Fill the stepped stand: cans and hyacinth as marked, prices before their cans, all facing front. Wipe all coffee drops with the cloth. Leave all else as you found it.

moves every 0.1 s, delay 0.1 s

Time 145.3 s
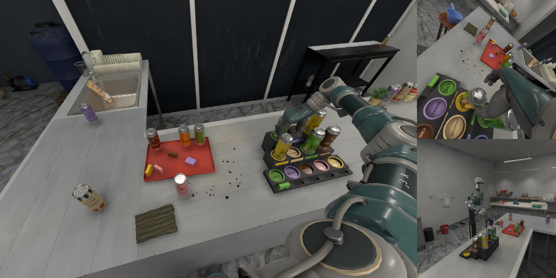C547 R587626376500600499401500489066t515506625i524587625m506587626r490541566l478539560e601569303 E472546

Re496514502
Re495516503
Re494516503
Re493517503
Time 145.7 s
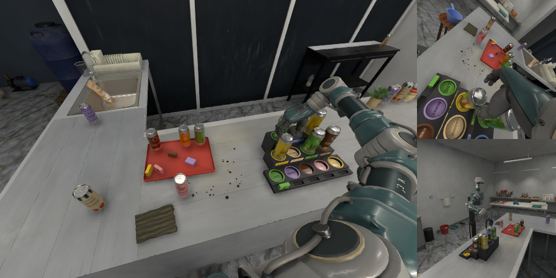C547 R588626376500600500401500489066t515506625i524587625m506587626r490541566l478539560e601573303 E472546

Re493516504
Re492516504
R499499497e490518505
Re489518505
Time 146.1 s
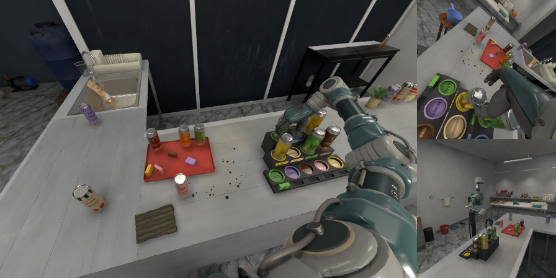C547 R588626376500600500401500489066t515506625i524587625m506587626r490541566l478539560e599578303 E472546

Re488517506
hold
Re493506505
R499499497
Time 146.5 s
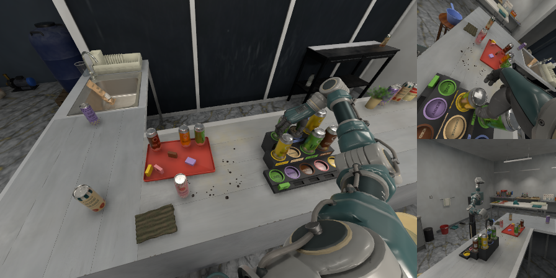C547 R588626376500600500401500489066t515506625i524587625m506587626r490541566l478539560e595585304 E472546

hold
hold
hold
R492490496e503496498
R482483493500501500500t500498500i500502500m500502500e509494493
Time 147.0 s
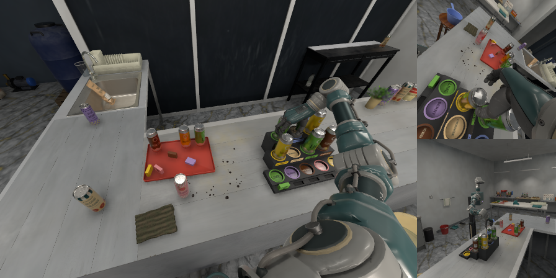C547 R587626376500600500401500489066t515506625i524587625m506587626r490541566l478539560e596585304 E472546

R467486488500502500500e512499486
R455495485500504500500
R447502484500505500500
R444503484500505501500
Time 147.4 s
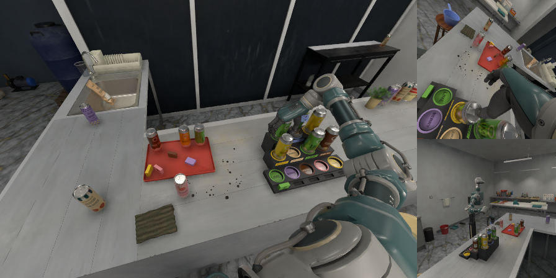C547 R573622372501600500400501493069t515505625i524589625m506589626r490541566l478539560e600587297 E472546

R443504483500505501500
R444504483501505501500
R444504483501505501500
R444504484500506501500
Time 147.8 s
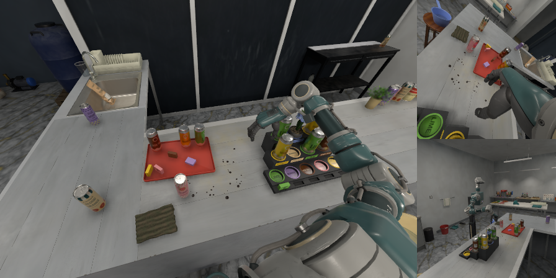C547 R553624366500600500400500499069t515504625i524589625m506589626r490541566l478539560e600593294 E472546

R444503484500506500500
R444504484500505500500
R444504484500505501500
R444504484500505501500
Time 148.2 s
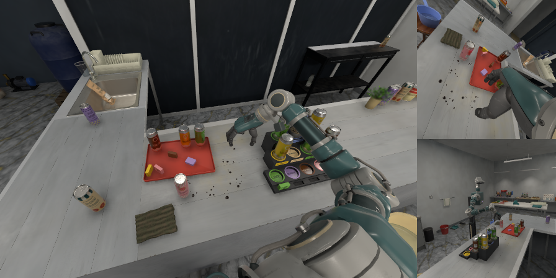C547 R528626359501600500400501507069t515504625i524589625m506589626r490541566l478539560e594600296 E472546

R444503484501505501500
R444503483501505501500
R444504483500505501500
R444504483500505500500
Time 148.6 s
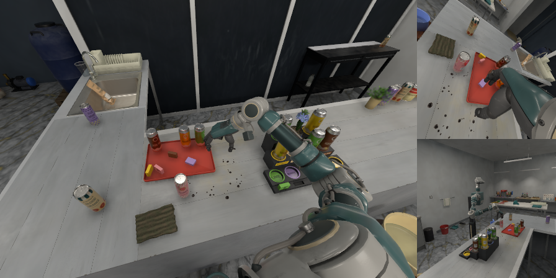C547 R505627352500600500401500515069t515504625i524589625m506589626r490541566l478539560e584606300 E472546

R444504484500505500500
R444504484500505500500
R445504484500505501500
R445504483501505501500e457518507
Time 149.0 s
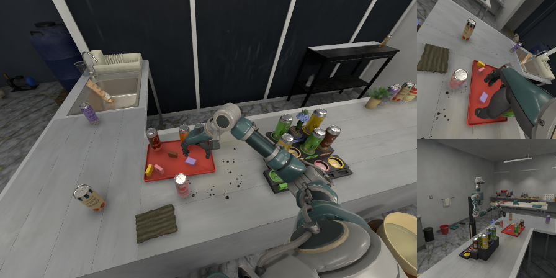C547 R483629346501600499402501522069t515504625i524589625m506589626r490541566l478539560e569613305 E472546

R444504483501505500500
R444504483500505500500
R444504484500505500500
R444504484500506500500
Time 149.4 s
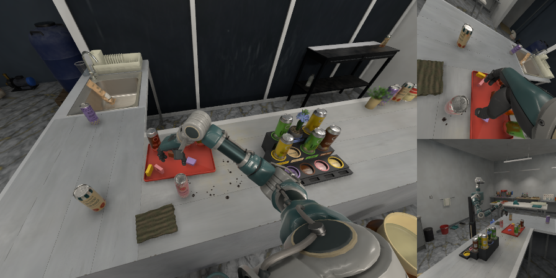C547 R461631339500600499404501529069t515504625i524589625m506589626r490541566l478539560e550618308 E472546

R444504483501505501500
R445504483501505501500
R445504483501505500500
R444503483500505500500e453495499
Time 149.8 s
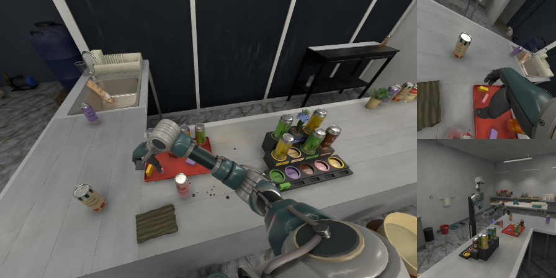C547 R438633333500600500407500536069t515504625i524589625m506589626r490541566l478539560e530620307 E472546

R444504483500505500500e456489502
R445504484501505501500e456489498
R445504484501505501500e453490492
R444504483500505501500
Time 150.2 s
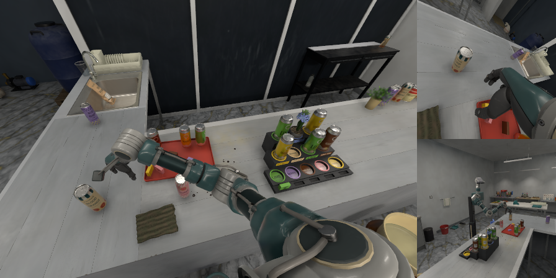C547 R416635326500600500409500542069t515504625i524589625m506589626r490541566l478539560e511616305 E472546

R444504483500505500500e453482491
R445504483500505500500e457473499
R449503485501505501500e461465504
R455504487501504501500e465464503
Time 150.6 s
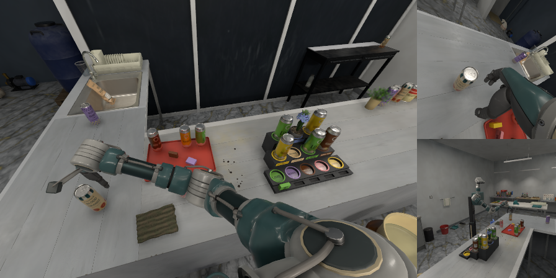C547 R393636319501600499413501549069t515504625i524589625m506589626r490541566l478539560e493606304 E472546

R468506491e474472500
R480509494e483481499
R492507497e492491499
R498502499e497497500
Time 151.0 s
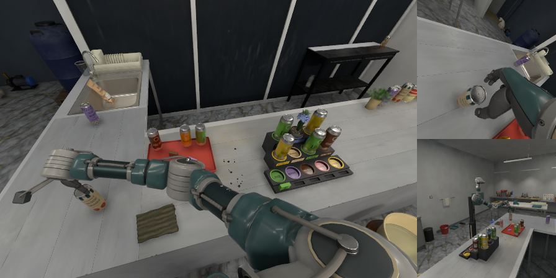C547 R381639316501600500414500551069t515504625i524589625m506589626r490541566l478539560e486597303 E472546

Re499500500
hold
hold
hold
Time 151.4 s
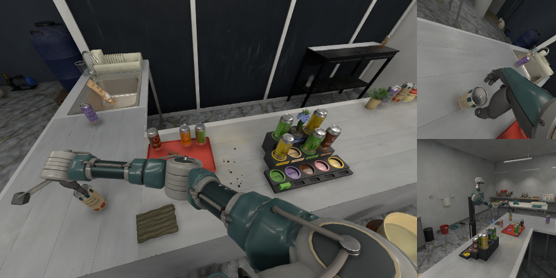C547 R381639316500600500414500551069t515504625i524589625m506589626r490541566l478539560e486597303 E472546

R502500499500501500500
hold
R502501500
hold
R501500499
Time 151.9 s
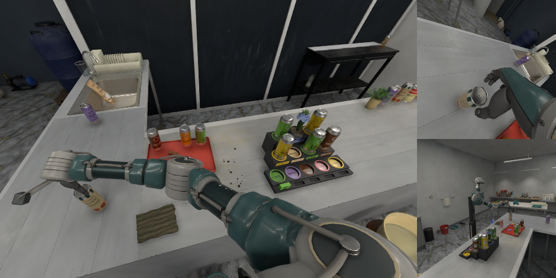C547 R381640316500600500414500552069t515504625i524589625m506589626r490541566l478539560e486598303 E472546

hold
R501502499
R500510500e500497502
R500518500500499500500e500495503
R500523501e500495503
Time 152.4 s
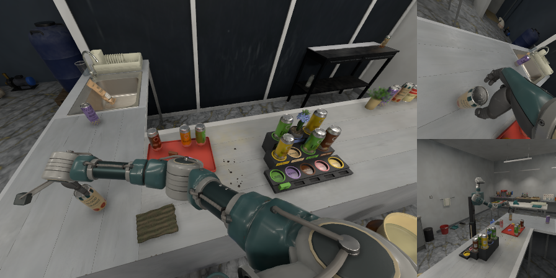C547 R381642316500600500414500552069t515504625i524589625m506589626r490541566l478539560e486597304 E472546

R501524500t500504500i500496500m500496500e499497501
R501520499t500509500i500490500m500490500e499499499
R501513499t500511500i500488500m500488500e498499499
R500507498t500510500i500489500m500489500e498497500
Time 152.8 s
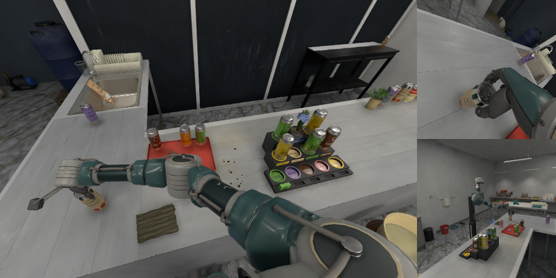C547 R381652317500600500414500551057t515510625i524582626m506582626r490541566l478539560e486596304 E472546

R500503499t500501500i499501500m500500499e498496501
Rt501510499i499498500m500500499r500500498l501501498
Rt502519497i499494499m500496498r500500497
Rt502519497i499491499m500494498r500500497l501500497
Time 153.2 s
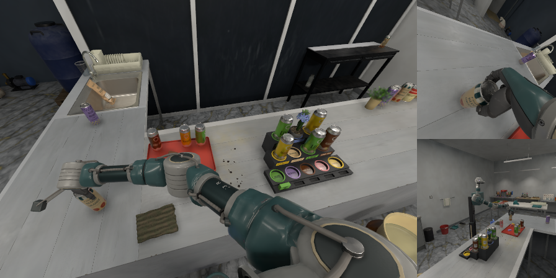C547 R381653317500600500414500551050t515513624i524580626m506578625r490541565l479540558e485595305 E472546

Rt502522497i499485498m500489498r500500497l501500498
R501494499m500488498r500500497l500500498
R500482499r500500497l500500498e500484509
R501467499t502522496m499491498r500500497l500500498e500470517
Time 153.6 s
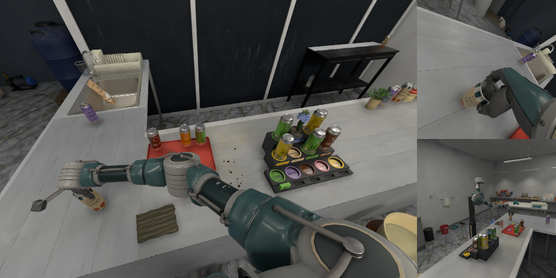C547 R381652317500600500414500551048t515514625i524578626m507576625r490540561l479540556e486593306 E472546

R504452500500501501500l500501498e503464521
R512448501500503500500r500501497l500501498
R524450505500503500500
R536458508500503500500l500501498e531492524
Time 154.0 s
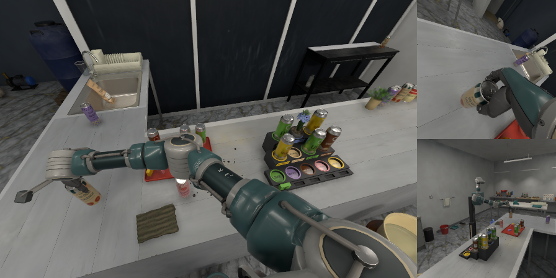C547 R384634317500600500415500553047t515514625i524578626m506575625r490541558l478541553e490582315 E472546

R547469512500503500500e540498525
R553480513499504500500r500501499e546499524
R556487514499504500500e550499522
R556489514500503500500e551498519
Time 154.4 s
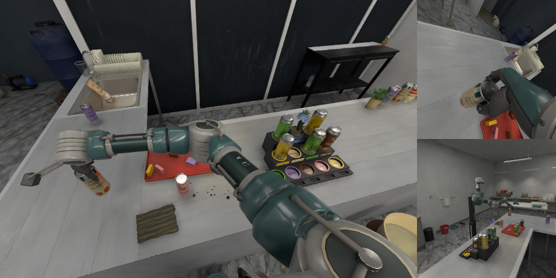C547 R403623322499600500418499557047t515514625i524578626m506575625r490542557l478541551e508581325 E472546

R556490514500503499500e552498515
R556490514500503499500e553496512
R556490514500503499500e553496508
R556490514500503499500e554495505
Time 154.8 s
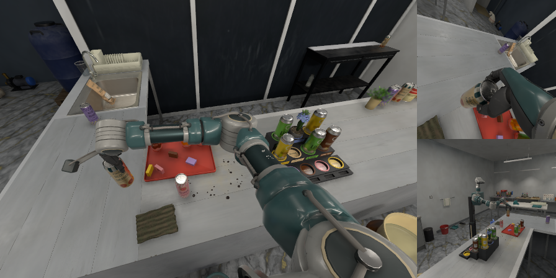C547 R425619329499600500421499561047t515514625i524578626m506575625r490542556l478541551e530580331 E472546

R555490513500504499500e554493502
R555491513500504499500
R554489513500503500500
R555489513499503500500
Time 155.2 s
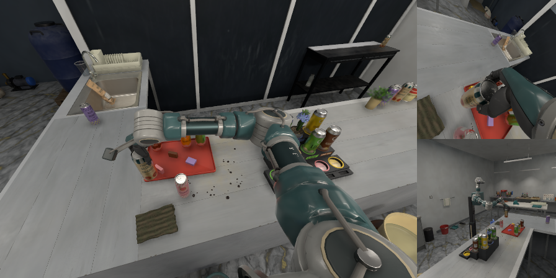C547 R448616336500600501424499565047t515514625i524578626m506575625r490542556l478541551e552577330 E472546

R555490513500503500500
R555490513500503499500e555487483
R555489513500503499500e554485479
R555489514500504500500e552484475
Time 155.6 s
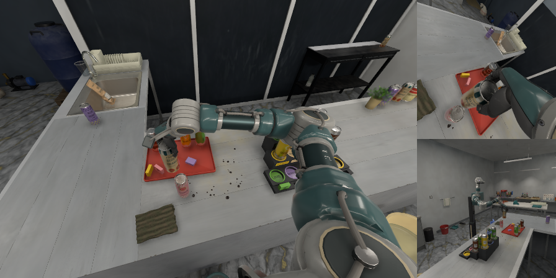C547 R470612342500600500427500568047t515514625i524578626m506575625r490542556l478541551e574572324 E472546

R555490513500504500500e548484472
R555489513500503499500e547482469
R554489513500503499500
R554489513500503500500
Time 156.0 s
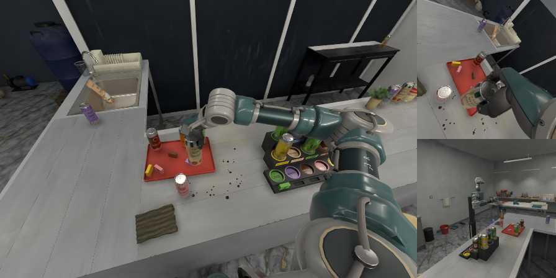C547 R493608349500600500430500571047t515514625i524578626m506575625r490542556l478541551e593565312 E472546

R555490513500504500500t501523496m501492498r500501499
R555489513500504500500
R555489513500503499500
R555489513500503499500
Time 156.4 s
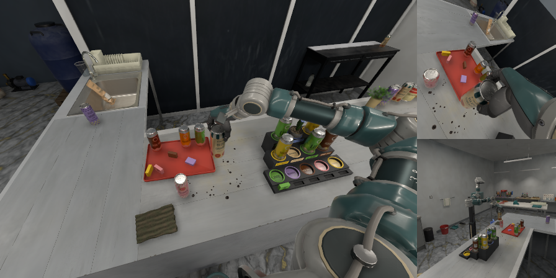C547 R512605354500600500433500575047t514514625i524578626m506575625r490543556l478542551e604561301 E472546

R555489513500504500500
R555489513500504500500
R555489513500503500500
R555489513500503499500
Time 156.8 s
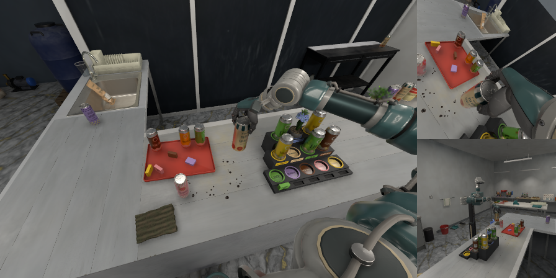C547 R538601362500600500437500578047t514514625i524578626m507575625r490543556l478541551e614553285 E472546

R554490513500504499500e508495480
R554489513500504500500e506499484
R555489512500503500500
R555489512500503500500
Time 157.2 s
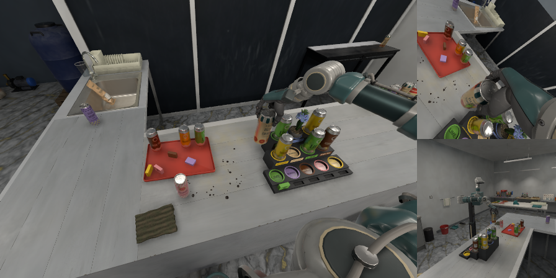C547 R560597368500600500441500581047t514514625i524578626m507575625r490543556l478541551e616552277 E472546

R555489512500504499500
R554489513500504499500t503523496
R554489513500503500500
R554492512500503500500
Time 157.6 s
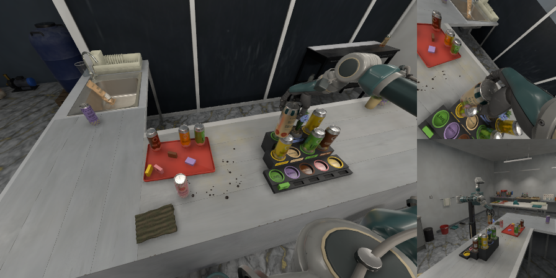C547 R583594375500600499445501584047t514514625i524578626m507575625r490543556l478541551e617552276 E472546

R554498512500503500500
R549510511501504499500
R538528508501504499500
R524543505500503499500
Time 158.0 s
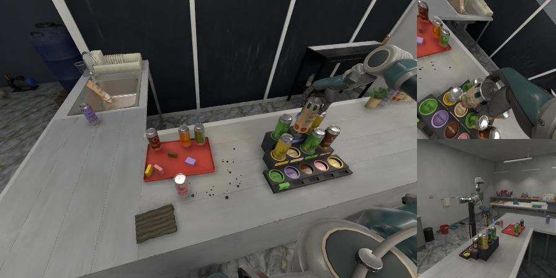C547 R604596381500600500449500586047t515514625i524578626m507575625r490543556l478541551e615553279 E472546

R511552501500503499500
R503554499500503499500
R499551498500503500500
R499543498501503500500
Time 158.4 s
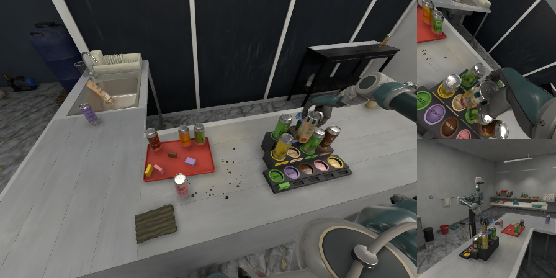C547 R609617382500600499453501588047t515514625i524578626m507575625r490543556l478541551e615554281 E472546

R499533498
R499521498
R499509498
R498501498
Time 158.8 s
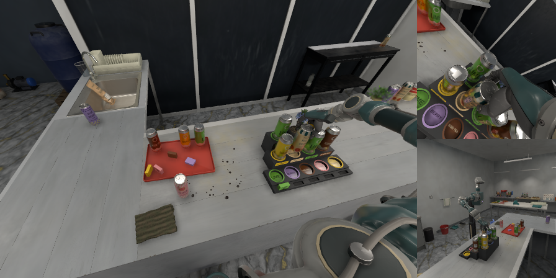C547 R609630382500600500455500589047t515514625i524578626m507575625r490543556l478541551e614555283 E472546

Rt504523496
hold
hold
hold
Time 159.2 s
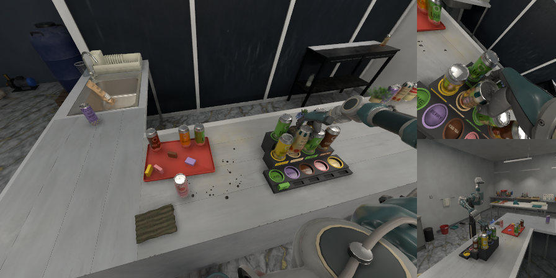C547 R609631382500600500455500589047t516514625i524578626m507575625r490543556l478541551e614555284 E472546

hold
R497497498
R497496498
Rt501523496
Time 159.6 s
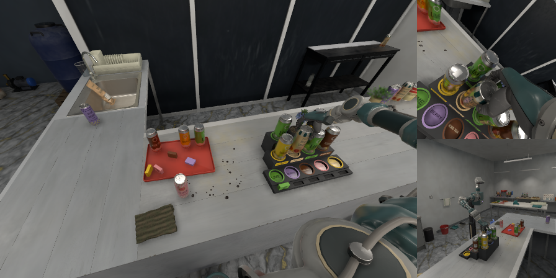C547 R609631382500600500455500589047t516514625i524578626m507575625r490543556l478541551e614555284 E472546

hold
hold
R500501496499500503500
R501503496499500505500
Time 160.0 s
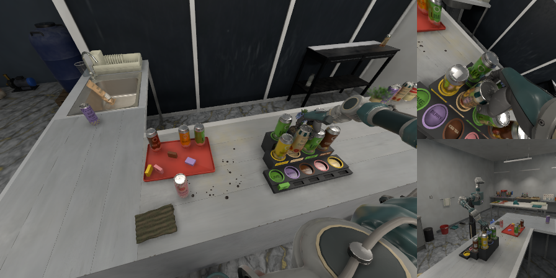C547 R608630382500600500455500589047t516514625i524578626m507575625r490543556l478541551e614555284 E472546

R502507496
R501510497
R499511497
R498510498
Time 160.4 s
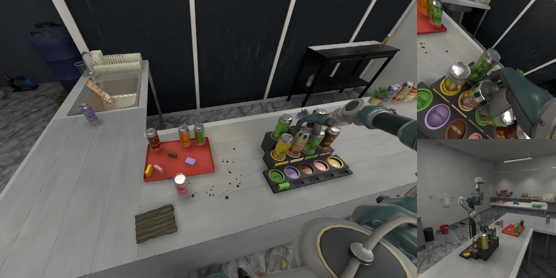C547 R609634381496600499455499589047t515514625i524578626m507575625r490543556l478541551e613556285 E472546

R498507499
R499505498
hold
hold
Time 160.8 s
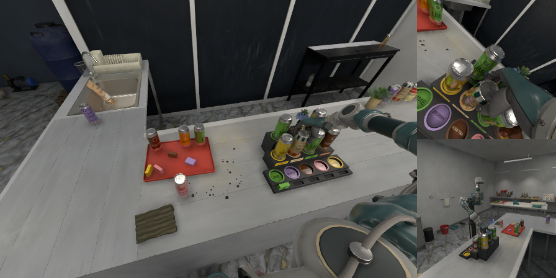C547 R609638381496600499455499589047t515514625i524578626m507575625r490543556l478542551e613557286 E472546

R499497498
hold
R499498498t501517497i498490498m500494498
Rt500506500i499497500m500498500
